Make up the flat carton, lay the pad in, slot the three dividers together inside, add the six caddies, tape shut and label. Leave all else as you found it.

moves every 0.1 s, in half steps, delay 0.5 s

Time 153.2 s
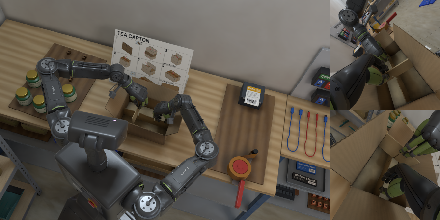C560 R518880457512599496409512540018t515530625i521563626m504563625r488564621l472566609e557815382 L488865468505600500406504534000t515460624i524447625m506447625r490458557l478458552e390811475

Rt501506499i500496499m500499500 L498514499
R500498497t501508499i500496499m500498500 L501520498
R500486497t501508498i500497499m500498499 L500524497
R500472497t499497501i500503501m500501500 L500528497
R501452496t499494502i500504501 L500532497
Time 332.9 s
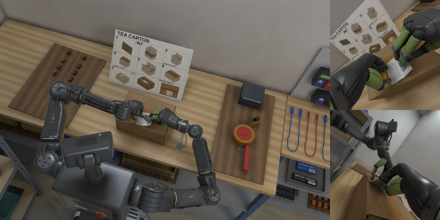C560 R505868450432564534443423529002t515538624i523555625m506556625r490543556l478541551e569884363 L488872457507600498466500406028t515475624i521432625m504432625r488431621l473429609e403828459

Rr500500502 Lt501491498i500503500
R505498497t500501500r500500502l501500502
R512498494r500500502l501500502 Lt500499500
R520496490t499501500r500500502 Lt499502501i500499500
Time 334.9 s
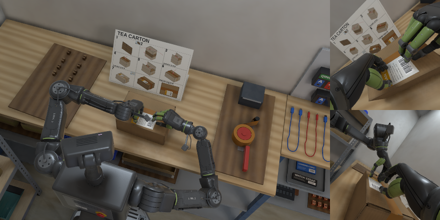C560 R510868448431564534443423529016t515531624i523563625m506562625r490541566l478539560e570883360 L488872457507600499466501406035t514480625i521431625m504429626r488431621l473429609e403828459

R572450450e522458459 L539506482t503496500
R568446449e516466464 L542506482t504497500m501500500
R564448451e505488481 L542506482
R553456458e497506498 L540506481t504498501m501500501
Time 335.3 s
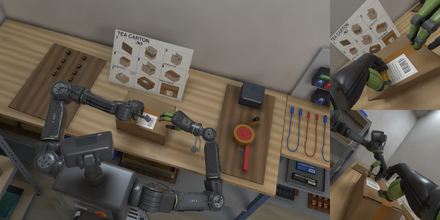C560 R522862443432564534443423529039t515520624i523574625m506574625r490541566l478539560e572880356 L489872456507600499466501406034t513479624i521432625m503430626r488431621l473429609e404828459

R539470470e499506502 L536506483
R517484485 L531506486m500500501
L524506489t504501501
R497498500 Lt504502500
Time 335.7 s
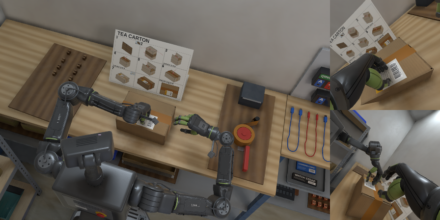C560 R539852433432564535443423529040t515519624i523574625m506574625r490541566l478539560e576872347 L498872453506600499466501406028t513475624i521432625m504431625r488431621l473429609e413828458

Lt504503500
hold
Lt502503500
L498506496
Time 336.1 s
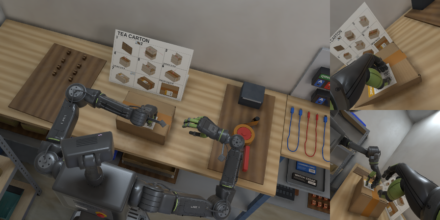C560 R546846427431564534443423529040t515519624i523574625m506574625r490541566l478539560e576873346 L505872450507600499466501406025t514472625i521432625m504432625r488431621l473429609e421828455

hold
R496498499 Lt500503501m500498501
hold
Lm500497501
Lt499503501
hold
Lt499506500i500498500m500495500r500498500l500498500
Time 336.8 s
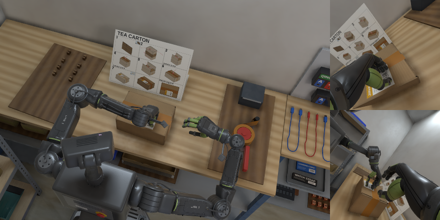C560 R546847428431564534443423529040t515519624i523574625m506574625r490541566l478539560e576873347 L506873450507600499466501406027t517474624i521432625m504433625r488431621l473429609e423828455

L497488498t499520500i500486500m500484500r500488500l500486500
L497462498t499530499i500480500m500475499r500481500l500481500
L480436502502506501500t499521499m500481499
L455426505502512501500t500507500m500493500r500490500l500493499e453462504
L427436509502518501500t500497500m500501500e423468511
L409454512500524503500
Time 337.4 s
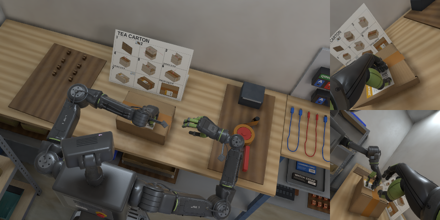C560 R546847428431564534443423529040t515519624i523574625m506574625r490541566l478539560e576873346 L506872450507600498466501406029t516475624i521431625m504430625r488430622l473428609e423828455

L401466516500526503500m500502500
L402468517500526503500
L404466516500526503500
L403466513499528504500
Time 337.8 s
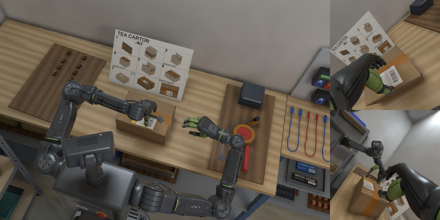C560 R546847428431564534443423529040t515519624i523574625m506574625r490541566l478539560e576873346 L500860451506600499460502408073t515498624i521412625m504409625r488412622l473410609e418822455

L400468513501528506500
L402468515502526504500e399510474
L413470513500524503500
L429474510500520503500
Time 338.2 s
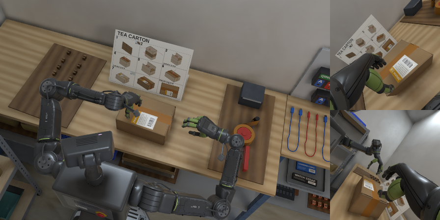C560 R545847428431564534443423529040t515519624i523574625m506574625r490541566l478539560e576873346 L480852454504600499443502418068t515495624i521412625m504412625r488411622l473411609e395821457

L457484507500512503500
L483494502
hold
hold
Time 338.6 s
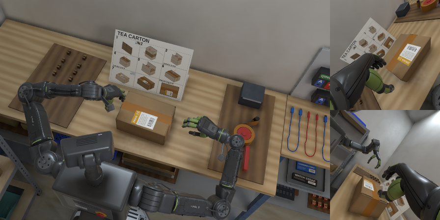C560 R545847428431564534443423529040t515519624i523574625m506574625r490541566l478539560e576873346 L459846458501600500428501430068t515495624i521412625m504412625r488411622l473411609e372824453

L498498499
hold
hold
hold
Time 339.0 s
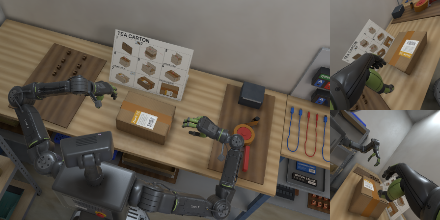C560 R545847428431564534443423529040t515519624i523574625m506574625r490541566l478539560e576873346 L451843459500600500423500436068t515495624i521412625m504412625r488411622l473411609e363826450

L498496499
hold
L497498498
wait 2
L498498499
hold
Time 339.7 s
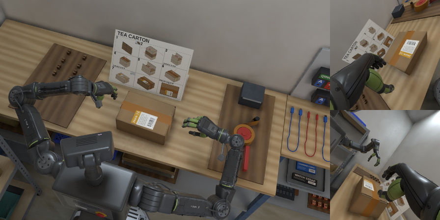C560 R545847428431564534443423529040t515519624i523574625m506574625r490541566l478539560e576873346 L451843459500600500423500436068t515495624i521412625m504412625r488411622l473411609e363826450

hold
hold
hold
hold
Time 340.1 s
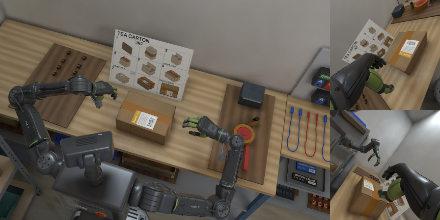C560 R545847428431564534443423529040t515519624i523574625m506574625r490541566l478539560e576873346 L451843459500600500423500436068t515495624i521412625m504412625r488411622l473411609e363826450

hold
hold
hold
hold
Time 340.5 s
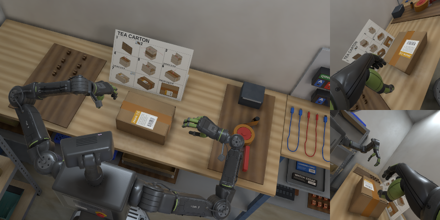C560 R545847428431564534443423529040t515519624i523574625m506574625r490541566l478539560e576873346 L451843459500600500423500436068t515495624i521412625m504412625r488411622l473411609e363826450

done
